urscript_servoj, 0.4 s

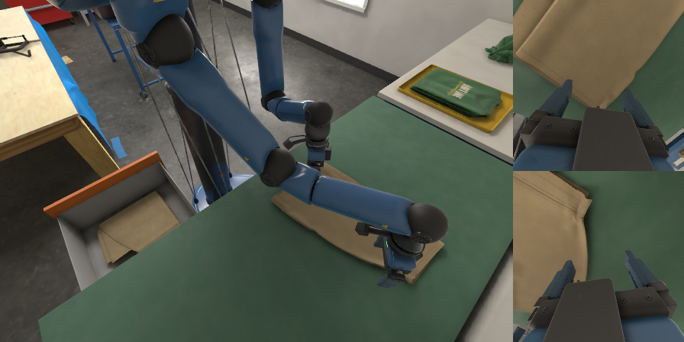R joints 1 43 60 -1 -100 -18, 684 -230 324, 5 -2 -100, 30 -95 3, 94. L joints -37 7 116 5 -104 59, 420 -58 326, 20 -25 -95, 32 -90 30, 94. Torso joints 667. Base. Camera 501 -555 970, -32 52 -79, 86 51 -2
servoj([0.0157, 0.7486, 1.0413, -0.0194, -1.7377, -0.3202]) # right
rq_move(0) # right
servoj([-0.6373, 0.1168, 2.0193, 0.0833, -1.8201, 1.0262]) # left
rq_move(1) # left
set_torso([0.667])
set_base([0.000, 0.000, 0.0000])

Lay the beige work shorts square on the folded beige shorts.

servoj([0.0045, 0.6445, 1.1924, -0.0188, -1.7952, -0.5552]) # right
servoj([-0.5384, 0.1896, 1.9055, 0.0620, -1.8618, 1.1494]) # left
set_base([0.000, 0.000, -0.0002])
